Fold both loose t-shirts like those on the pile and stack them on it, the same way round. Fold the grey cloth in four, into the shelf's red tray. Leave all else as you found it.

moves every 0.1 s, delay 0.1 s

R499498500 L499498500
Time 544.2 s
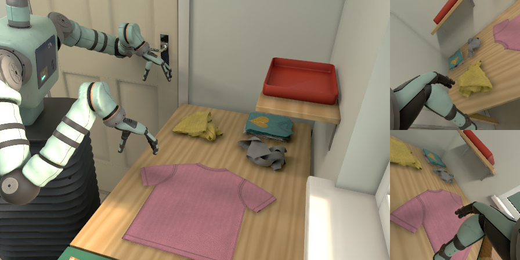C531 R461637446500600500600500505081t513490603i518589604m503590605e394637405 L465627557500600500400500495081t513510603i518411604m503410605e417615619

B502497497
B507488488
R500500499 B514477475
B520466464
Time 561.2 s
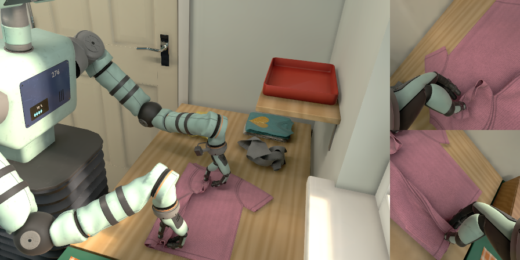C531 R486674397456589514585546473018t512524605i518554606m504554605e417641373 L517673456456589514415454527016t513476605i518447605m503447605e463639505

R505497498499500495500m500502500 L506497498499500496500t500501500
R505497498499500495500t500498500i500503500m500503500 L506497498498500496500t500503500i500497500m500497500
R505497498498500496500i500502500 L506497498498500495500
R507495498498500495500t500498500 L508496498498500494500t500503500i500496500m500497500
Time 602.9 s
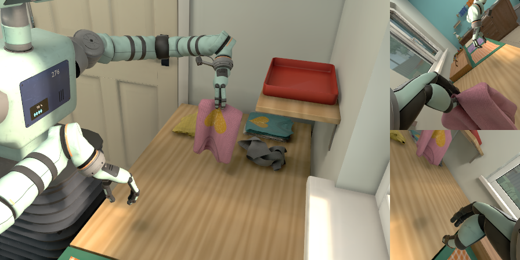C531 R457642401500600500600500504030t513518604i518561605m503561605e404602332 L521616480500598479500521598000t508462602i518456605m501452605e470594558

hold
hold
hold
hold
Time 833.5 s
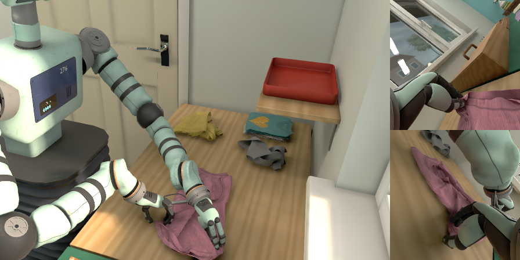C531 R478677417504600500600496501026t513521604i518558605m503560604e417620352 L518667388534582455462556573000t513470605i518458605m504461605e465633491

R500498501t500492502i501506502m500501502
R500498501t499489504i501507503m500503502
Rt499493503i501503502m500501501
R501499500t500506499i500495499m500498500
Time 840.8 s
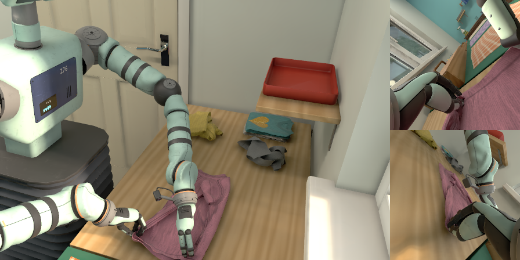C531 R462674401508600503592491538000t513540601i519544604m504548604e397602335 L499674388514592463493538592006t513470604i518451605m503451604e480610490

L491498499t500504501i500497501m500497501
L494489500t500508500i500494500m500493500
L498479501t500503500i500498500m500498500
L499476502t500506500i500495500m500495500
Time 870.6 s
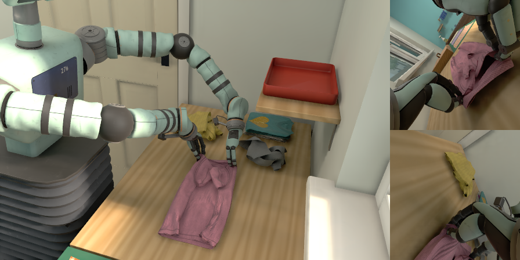C531 R508671487528593478538510592000t513534603i518547606m503546605e453597418 L537671478512596476521521595000t514464603i519453605m503453605e489586535

hold
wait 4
R497487494502500500500 L497487494501499498500e501488497
R495476489504501500500 L495476489502499497500
R494474485504501500500t501508497i499493497m500498499 L493474485503499498500
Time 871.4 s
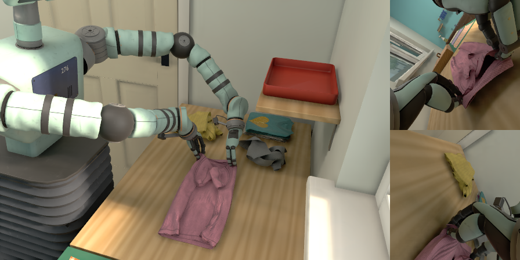C531 R508669487528594479538509592000t513534603i518547606m503546605e454596415 L537669477513596477521520596000t514464603i519453605m503453605e489583534

R493475483504501500500 L493475483503499498500
R493477481504501500500t501510497i499492497m500497499 L493476482503499498500
R492479479504501500500t501512496i499490496 L492478480503499498500
R492480477504500500500t502513495i499489496m501496498 L491480478503500498500
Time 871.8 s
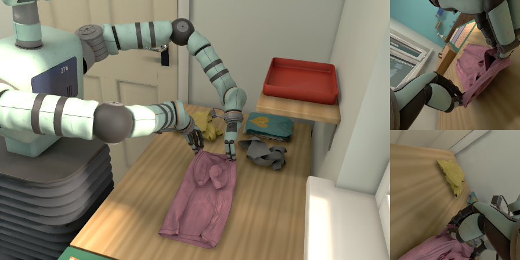C531 R505658480528595485540503592000t513534603i518547605m503545605e455589403 L535658471517597481520515597000t514464603i519453605m503453605e489572533

R491482476504500500500t502515494i499487495m501496498 L491481476503500498500
R491484474504501500500t502517492i498486494m501495497 L491483474503499497500
R490486473504501501500 L490485473503499497500i498512495
R490488472505500501500 L489487472503499498500
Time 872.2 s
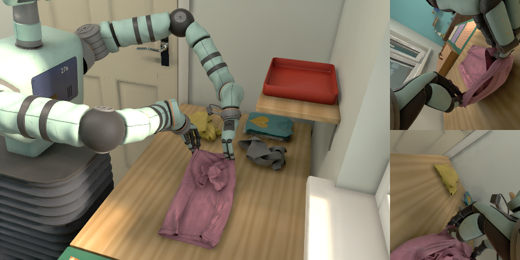C531 R502651469528595491541497591000t513535603i519547606m504545605e454585388 L531651460521597486519510598000t514464603i519453605m503453604e489563527

R490490471505500500500i499486494 L490489471503499498500
R490492470504501500500 L489491470503500498500
R489494470504501500500 L489493470503500497500
R489496470504500500500t503514494i500488495m500496498 L489496470503499497500
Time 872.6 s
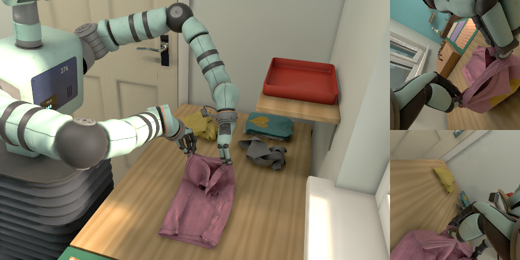C531 R499647457528596497541491591000t512535603i517547606m504545604e448583373 L528647447524597491519504598000t513464603i518453605m503454604e488557516

R489498471504500500500t502508497i500492497m500498499 L489498470502499498500
R490500471504501500500t502506498i500493497 L489499471502499498500
R490502472504501500500e482497477 L490501472503499497500
R490504473504500500500e482496479 L490503472503500497500
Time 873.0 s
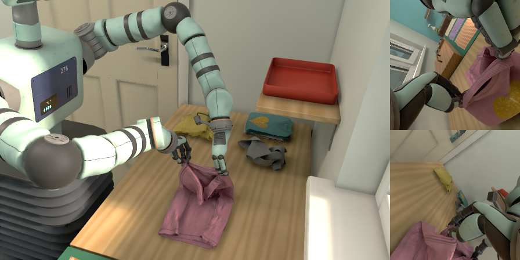C531 R495646443528596503542485589000t512535603i517547606m504545604e440584360 L523646434527596496517500599000t513464603i518453605m503454604e485555503

R490506473504500500500 L490505472503500497500
R491508474504500500500i500493498 L491507474503499497500
R491509476504500500500 L491509476502499498500
R491511478504501500500 L491511478502500498500
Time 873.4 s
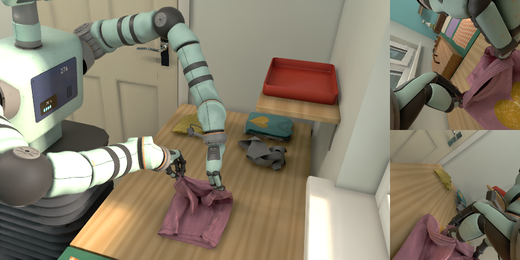C531 R491649431529595510542478588000t512535603i517547605m504545604e431583350 L520649421531595501516493598000t513464603i518453605m503454604e481556488

R492512480504501500500 L492512479503500497500
R493514482504500500500 L493513481503499497500
R493516484504500500500 L493514483503499497500
R494516486504500500500 L494516486
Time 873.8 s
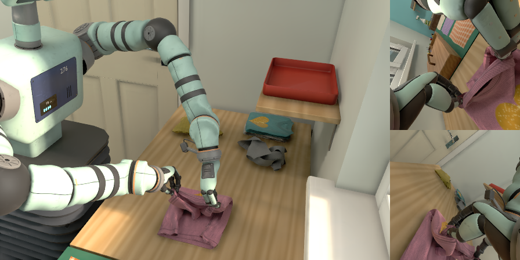C531 R488655421529594516543472586000t512535603i518547606m504545604e426583346 L517655412534594506515488598000t513464603i518453605m503454604e476561476

R495517488503500500500 L495517488502500498500e493523485
R496518491503500500500 L496517491503499497500e493523486
R496518494504500500500 L497518493503499497500e495524491
R497518496504500500500 L497518496503500497500e497524494
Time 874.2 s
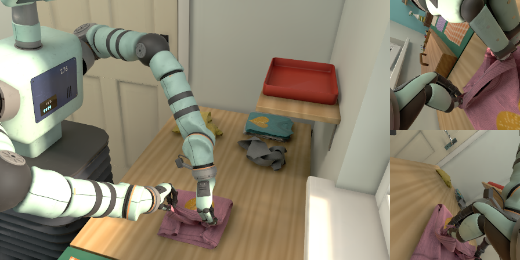C531 R486664415529593522543467584000t512535603i518547606m504545604e426582346 L515663406537592510514484598000t513464603i518453605m503454604e472570468

R498518498503501500500 L498517498503500498500e498524496
R498510500502501499500 L498510500m500505498
L499502501500500499500
R499499502 Lt502485493
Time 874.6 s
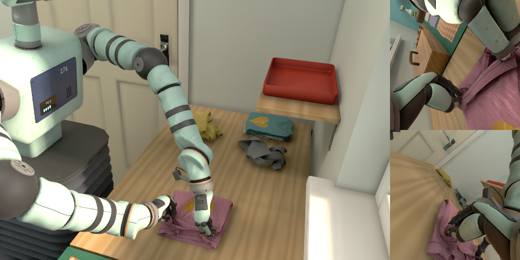C531 R486671413530592526543462582000t512535603i518547606m504545604e427587347 L514671404539591514513479597000t513464603i518453605m503454604e471578466

R499499502
hold
hold
R499499502 L500499502
L500499503
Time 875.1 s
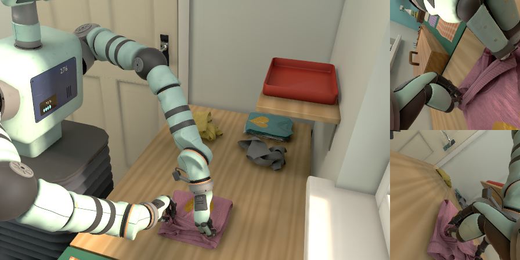C531 R485671413530592526543462582000t512535603i518547606m504545604e427587347 L515671404540591514513479597000t513464603i518453605m503454604e470578466

R500499502
R500499502
hold
hold
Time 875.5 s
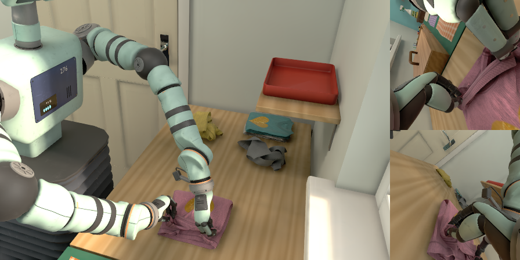C531 R486671414530592526543462582000t512535603i518547606m504545604e427587347 L515671404540591514513479597000t513464603i518453605m503454604e471578466

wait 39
R498499500498500501500 L499498499498500500500
R497499498496500502500 L498498497496500501500
R497499497496500502500 L498498497495500501500
R497499497496500502500 L499499497495500500500
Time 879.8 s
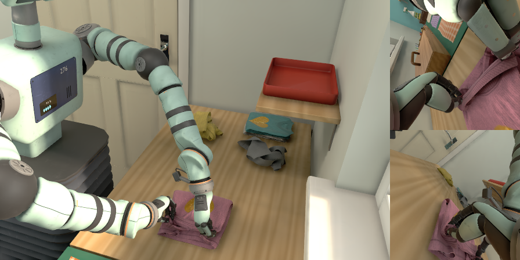C531 R485671412528593523544466583000t512535603i518547606m504545604e427586347 L514671403539591511513483598000t513464603i518453605m503454604e471578467

R498498499496500503500t501504499i499495498m499500500 L499499499495500501500t501490496i500509497m501502499
R499498501495500503500t501499500i500499499m499503500 L498498501494500502500t500499500i500502499m501498500
R499499502494499503500t500491501i500506500m500509501 L499498502494500503500t499510502i500494501m500492501
R499498503494500503500t501495501i500502500m500505501 L500499502494500503500t499508501i500496500m500496500
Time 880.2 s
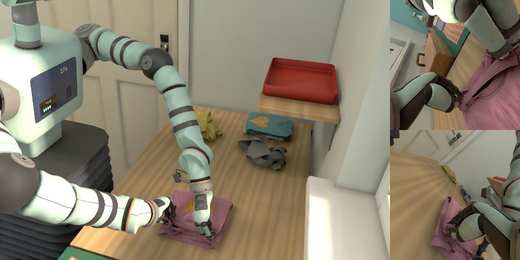C531 R485671411524596517545474585001t512533604i518548606m503546604e428583348 L514671402537593503513491599000t513465603i518453605m504453605e474579470

R499498503495500503500t500490500i500507499m500510501 L499499503494500502500t499514501i500491500m500492500
R498499502495500503500t500491500i500509499m500512501 L499498502494500502500t500515500i500492500m500492500
R498499498494500503500i500508500m500513501 L498498497494500502500t500514500
R496500494494500502500i500504500m500510500 L496500493494500502500t500510500
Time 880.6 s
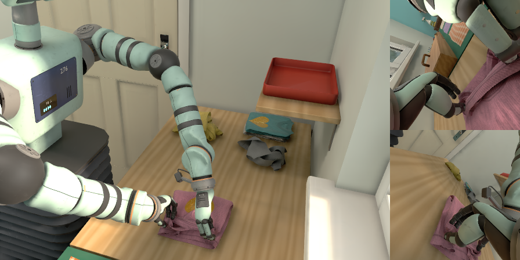C531 R484671411520598509546483587021t512523604i518557605m503557605e430581349 L514671402534594495513501599023t513480604i518444605m503444605e479582476

R495501493495500502500 L496500492494500503500m500499500
R495501493495500503500 L496501492494500503500t500502500
R496500492494500503500m500501500 L495501492494500502500t500499500
R496500492494500503500m500499500 L495500492494500502500t500498500
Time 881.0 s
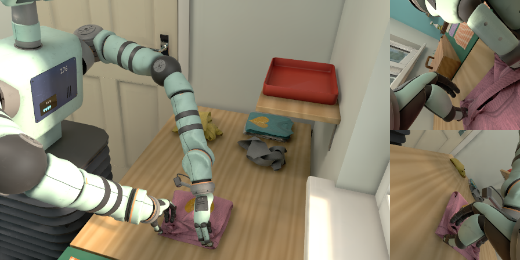C531 R483672407516599501546492588029t512520604i518559605m503564605e432577351 L513672397530594487513510599032t512487604i518442605m503441605e480587479

R495500492495500503500m500496500 L495499491493501502500t500496500
R494499491496500503500m500495500 L495498491493500501500t500496500
R494498490496500502500 L494498490493500500500t500496500
R494496491496501502500t500499500i500501500m500499500 L495496491493500501500t500498500i500498500m500499500
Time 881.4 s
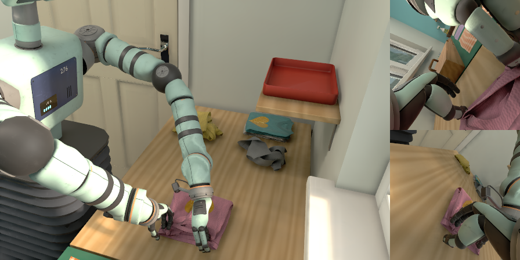C531 R481672402512599494546500589027t512520604i518559605m503560605e434571354 L511672392528593478513519597029t512483604i518442605m503441605e480594481

R494489495499505502500 L497488496495499502500
R493481499501509501500t500498500i500502500m500502500 L498480501498498502500t500501500i500497500m500497500
R492477501502511501500 L499475502499497503500m500498500
R492476501502511501500t501497500i500503500m500503500 L499475502498497503500t500502500i500498500m500497500
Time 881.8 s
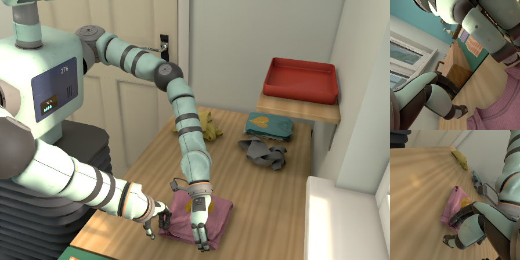C531 R479667399509599492555502584029t512519604i518560605m503561605e429569350 L510667390526593473510525596030t513482604i518439605m503440605e481594482

R493476500502511501500 L499476503498497503500
R494478501503511501500 L500477503499497503500i500499500
R495486502503513500500t500499500 L500485504500498503500
R496493502501514499500 L500492504500498502500t500501500i500499500
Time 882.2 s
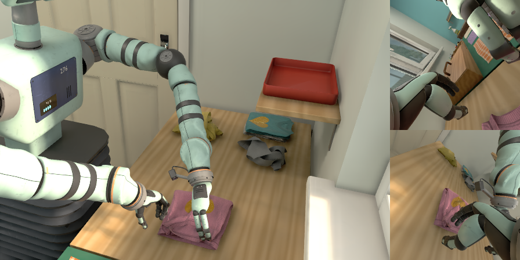C531 R476657399506600494569500573034t513516604i518563605m503563605e418569342 L510657391523593472504528596033t512484604i518438605m503437605e483584484

R497496501501515498500 L501495504500498501500
R498496501502515498500t500499500i500501500 L501496505500499502500m500499500
R498495501502515498500 L500495505500499502500
R498495501501515498500m500501500 L500495505501498501500t500501500i500499500
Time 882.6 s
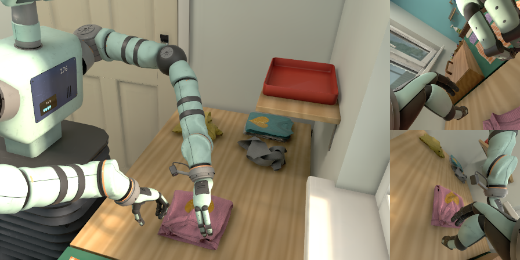C531 R475656399507600495583497555035t513516604i518563605m503563605e412577338 L510656392521594473501527596035t512484604i518437605m503437605e484581485

R497496501501515498500 L500495505501498501500
R497496502501515498500t500499500 L500495504500499502500
R498495502501516498500 L501495504500499502500
R498495501502516499500i500501500 L501495505500498501500m500499500
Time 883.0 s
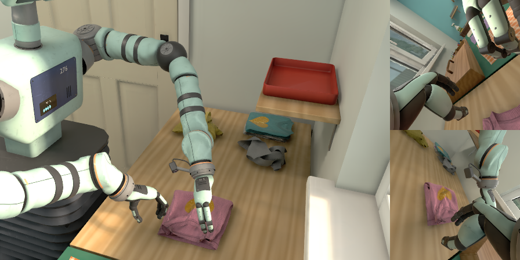C531 R474654399509599495594493534036t513515604i518564605m503564605e410582337 L511654394519595474498527596036t512485604i518436605m503436605e484579486

R497496501502515499500 L500495505500498501500
R497496501501515498500m500501500 L500495504500498502500t500501500i500499500
R497496502501515498500 L500495504
R498496502501515498500t500499500 L501496505501499501500
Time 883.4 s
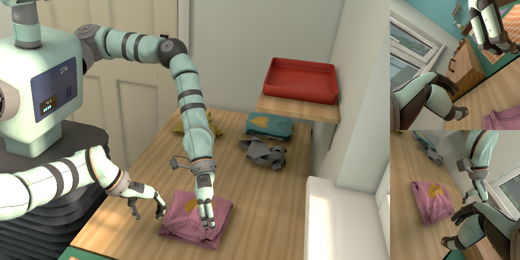C531 R474653399510599495599490510037t513515604i518564605m503564605e411586337 L511653395518595475495527596037t512485604i518436605m503435605e484577487

R498495502501515499500e510504505 L501496505501498502500
R498496501501515499500 L501495505500498502500
R498496501501515498500 L501494505500498501500t501501500
R497495501501515498500t500499500i500501500 L500495504500499501500m500499500
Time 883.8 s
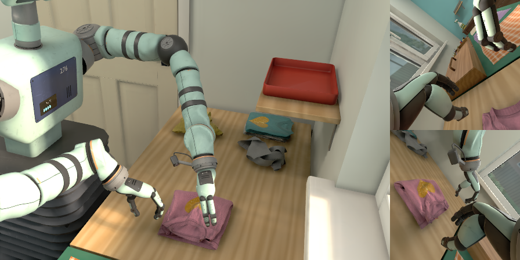C531 R473652399511599495598488486038t513514604i518564605m503565605e414588339 L512652397516596476492526596038t512486604i518435605m503435605e484575487

R497495502501515499500 L500495504500499502500
R498496501501515499500m500501500 L500496505501498502500t500501500i500499500
R498496501501515498500 L500496505
R498496502500514498500 L500495504500499501500
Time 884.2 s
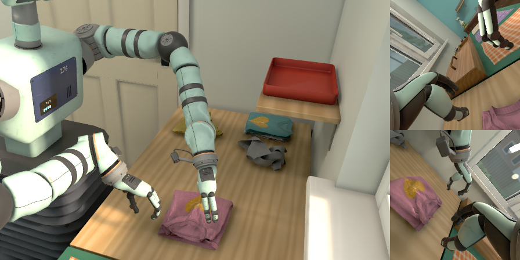C531 R472650399512599494592487464039t513513604i518565605m503565605e418591342 L512650398514596477489524596039t513486604i518435605m503435605e484572488

R498497502500508499500 L500496503500499501500
hold
R499498501
hold
R500499502500501500500e504497502 L499499501
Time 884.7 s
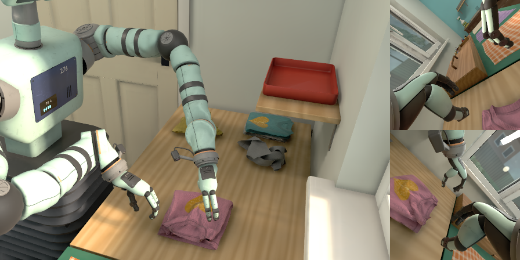C531 R472650399513599494588486454039t513513604i518565605m503566605e421593344 L513650399514596478488524596040t513487604i518435605m503435605e484571488

R504503505502507500500 L500502502502501500500
R509507509503513499500 L501506504504502500500
R511508510504515499500 L501508504504502500500
R511508510504515499500 L501509504504501501500
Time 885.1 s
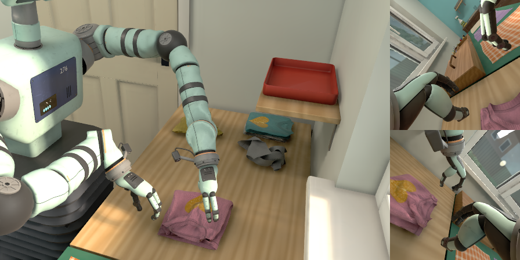C531 R474652401513599495583487445039t513513604i518565605m503566605e425595347 L513651400513597480489521597040t513487604i518435605m503435605e484571487

R510508510504515499500 L501509504504501501500
R510509512504515498500e513519518 L500508503504502500500
R511508514503514498500e494560523 L501508504505502500500
R511507512503515498500e473596535 L500508504505502500500e497509494
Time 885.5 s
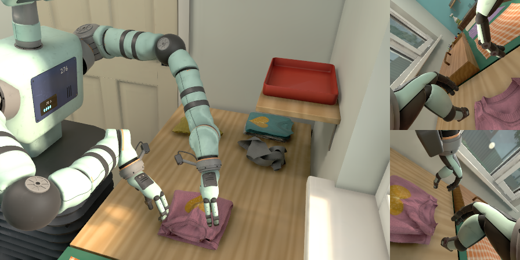C531 R479656405513599499567490426040t513513604i518565605m503566605e432602355 L514656401512598486491515599040t513487604i518435605m503435605e483573484

R509509507504516498500e468591547 L500508503504502500500
R508511506504516499500e476566552 L501508503504502500500
R509510508503516498500e486542550 L501508504505501500500
R508510509502515498500e494524542 L501509504504501500500
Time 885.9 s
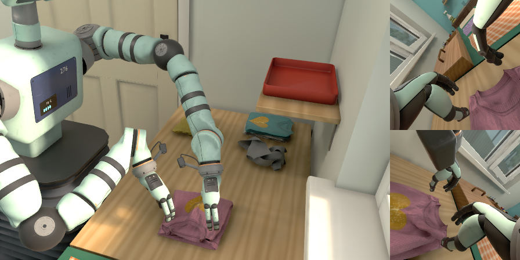C531 R484661409514599502548495412040t513513604i518565605m503566605e421638374 L514661402511599493495508600040t513487604i518435605m503435605e481577481

R504512506501509499500e498509519 L500513503503501500500
R501516502501503499500e499501499 L499516501
R500517500501500499500e498499493 L499517500501500500500
R499516499501499500500e497500495 L499517500
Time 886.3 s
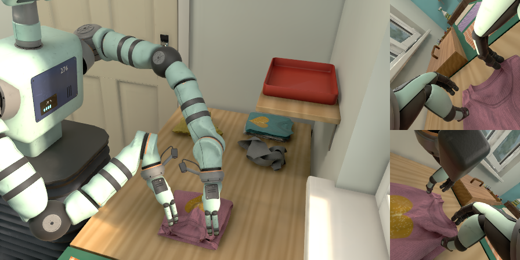C531 R487668412515599503534497406040t513513604i518565605m503566605e419644384 L515667403510599497496503600040t513487604i518435605m503435605e480582478

R499513500e497500497 L498514501
R499510501e499500499 L498510501500500499500
R499509501e499501499 L499508501
R499508501e499501500 L499508501
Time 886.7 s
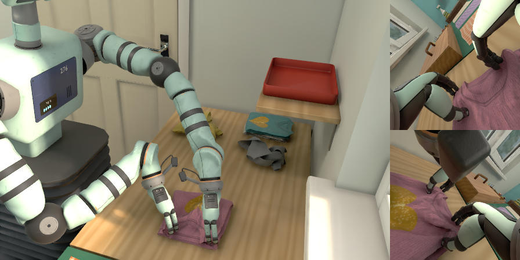C531 R487674412515599504535498406040t513513604i518565605m503566605e417645384 L515674403511599498496502600040t513487604i518434605m503435605e479588477

R499505501m500500501 L499505501
R499504501
hold
hold
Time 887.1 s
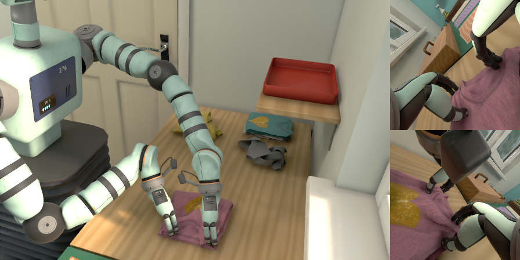C531 R487676412516599503535497406040t513513604i518565605m504566604e416645384 L514676403511599499496502600039t512487604i518434605m503435605e478591477

Rt500502500i500498500m500498502 Lt501499501i500501500
R499502501t500508499i499495500m500499501e498503503 L500502501t501492499i499505499m500503499
Rt501516497i499490498m500497500e497503503 Lt502484498i499510499m500506499
Rt502523494i499486497m500493499 Lt502478495i499514497m500508498
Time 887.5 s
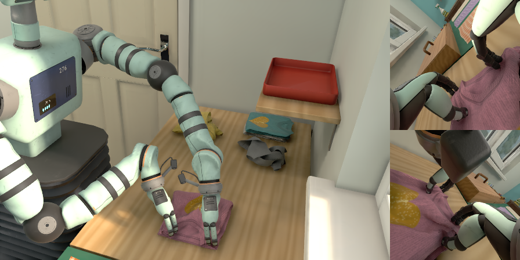C531 R487676412516599503535497406035t513517604i518562605m504565604e416646384 L515676403511599499496501600036t512485604i518437605m503436605e478591477

Ri500488497m499492499 Lt503479495i500512497m500507498
R500502501t501513496i500491498m499493500 Lt503484496i500510498m500507499
Ri500493499m500494501 Lt502489497i500508498m500506499
Rt500507499i500493499m500494501 Lt502491498i500508499m500505500
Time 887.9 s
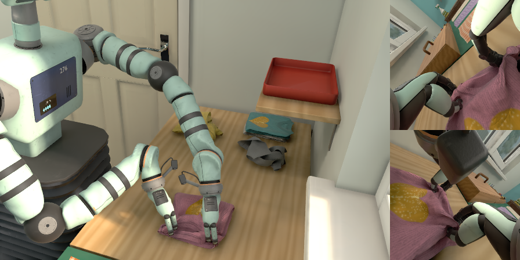C531 R487676411515599503535497406009t515534600i517552603m503559602e416646385 L515676403511599499496502600010t513468601i517447603m503444603e478591477

Rt500508498i500493498m500494500
Ri500492498m500494500 Li500508498m500503500
Rt500509497m500494500 Lm500503500
Rt500509497i500492498m500494500 Lt502491497i499509497m500504499
Rt500511496i499491497m500494500 Lt502489496i499510497m501504499
Rm500494500 Lt502488496i499511497m501504499
Ri499490496m500493499 Lt502487496
Rt500511495 Lt502487495i500511496m500504499
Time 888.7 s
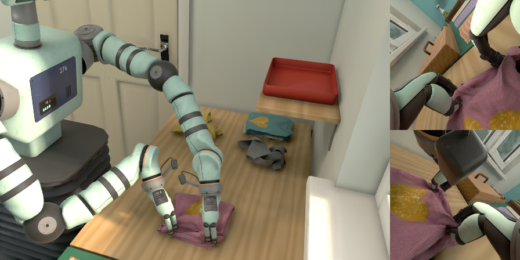C531 R487676411516599503535498406006t515534602i517550604m504555604e416646385 L515676403511599498496502600005t512467602i517449604m504449604e478591477

Rt500512495 Lt503486495i500512496m500505499
hold
Lm500506498
Lt502485494i499513495
hold
hold
Li498513495
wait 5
R499498502 L500496501
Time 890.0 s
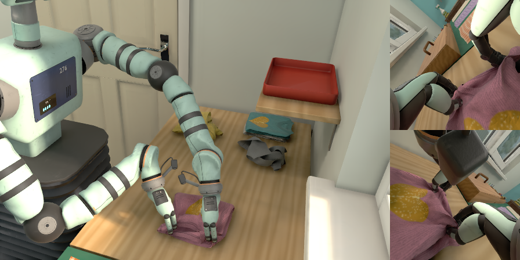C531 R487676412516599503535498406005t515534602i517550604m503554603e416646385 L515676403511599498496502600004t512467602i517449605m504450604e478591477

R499494502500500500500e498504507 L500492502499500500500
R499491503499500499500i500489496m500494499e497505510 L500489502
R499488503t500512495e499504511 L499487503499500500500m500506498
R500483504498500499500 L500483505498500500500t503484494
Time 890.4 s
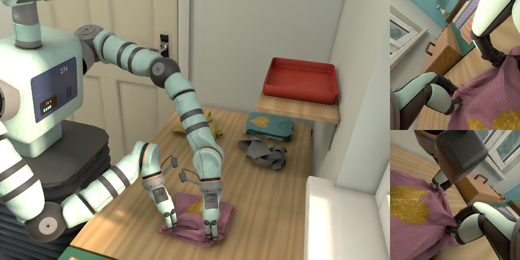C531 R487674412516599503535497406003t515535602i517550604m503551603e415648388 L515674403511599498496503600004t512467602i517450605m504451604e479588478

R500480507t500513495i500488496m500496499 L501479507497500500500
R501479508498499499500e502503521 L501478509498499500500i500513495
R501479508497499499500e501503524 L501478509498499500500
R501478508t500514494i500487495e502501523 L502478509498499500500i499514495m501506497
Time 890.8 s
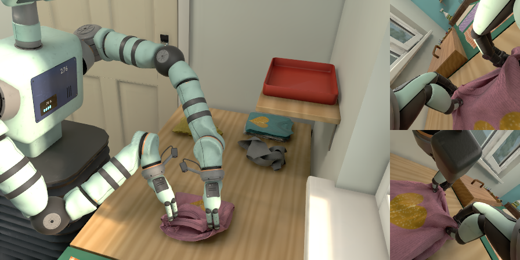C531 R488666414517599501536494407003t515534602i517550604m503550604e415650395 L516666406511599495495506600004t512467603i518450605m503451605e482580483

R501479507498500499500m501496498e503499520 L502480508498499500500t502483493
R500488504e503499511 L500487505
R499496502
Rm500496499
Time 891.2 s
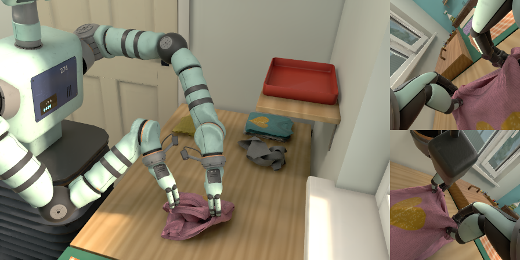C531 R488658417518598498536492407003t515534602i519550605m504550604e415650404 L516658409512599492494509599004t512467603i517450605m504451605e484573487

hold
L499499500m500507497
Rt500515494
R499499500m500495498
R499499499
